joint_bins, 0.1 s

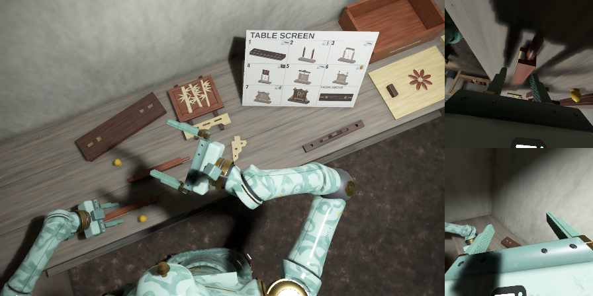R joints 91 37 -44 130 -133 62 -3, 438 -2 491, 50 86 -7, 80 -42 43, 110. L joints -4 60 -6 126 104 -75 -26, 359 247 19, 16 -60 -78, 96 26 0, 50. Torso joints 289. Base. Camera 233 -112 1212, 26 -2 -96, -10 -100 0

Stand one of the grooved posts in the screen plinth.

128 128 128 128 128 128 128 255 128 128 128 128 129 128 128 115 128 128 128 128
